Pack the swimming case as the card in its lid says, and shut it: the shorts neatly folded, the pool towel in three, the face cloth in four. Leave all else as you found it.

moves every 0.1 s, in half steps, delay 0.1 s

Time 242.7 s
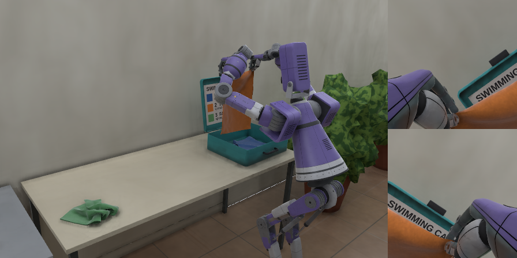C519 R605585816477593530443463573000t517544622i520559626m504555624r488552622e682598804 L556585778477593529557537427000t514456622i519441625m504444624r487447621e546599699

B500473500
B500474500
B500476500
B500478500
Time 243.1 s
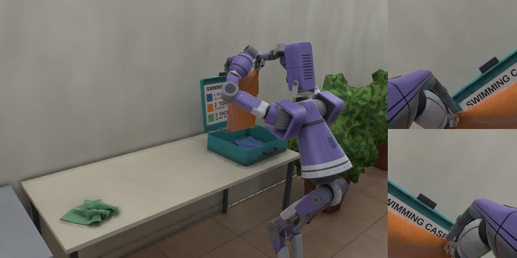C519 R614585823477593530443463573000t517544622i520559626m504555624r488552622e692598811 L565585786477593529557537427000t514456622i519441625m504444624r487447621e556599707

B500480499
B500482500
B500483500
B500485500
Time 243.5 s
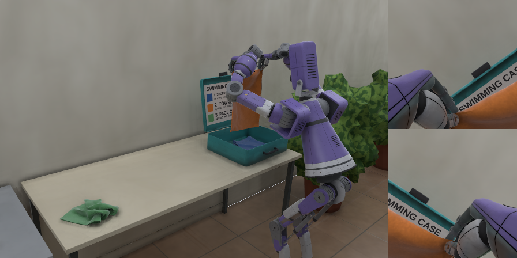C519 R621585828477593530443463573000t517544622i520559626m504555624r488552622e698598816 L572585791477593529557537427000t514456622i519441625m504444624r487447621e563599712

B499487500
B499489500
B500491500
B500494500
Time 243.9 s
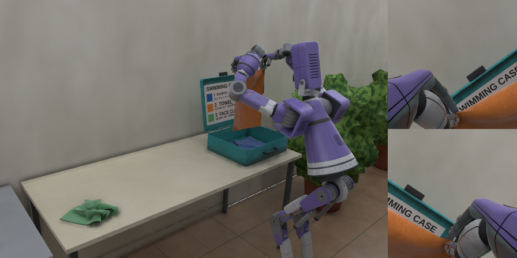C519 R625585831477593530443463573000t517544622i520559626m504555624r488552622e703598820 L576585794477593529557537427000t514456622i519441625m504444624r487447621e567599716

B500496500
B500497500
hold
hold
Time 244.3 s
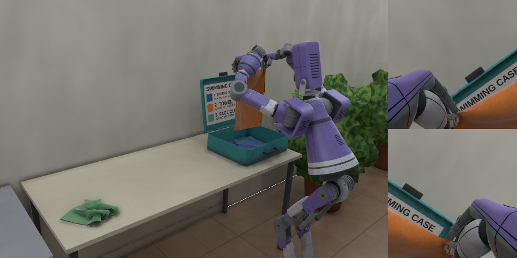C519 R626585832477593530443463573000t517544622i520559626m504555624r488552622e705598821 L578585795477593529557537427000t514456622i519441625m504444624r487447621e569599717

hold
hold
hold
hold
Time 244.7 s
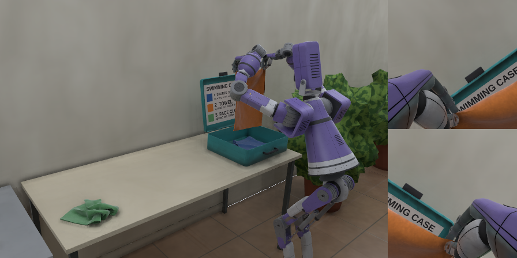C519 R626585832477593530443463573000t517544622i520559626m504555624r488552622e705598821 L578585795477593529557537427000t514456622i519441625m504444624r487447621e569599717

hold
hold
hold
hold
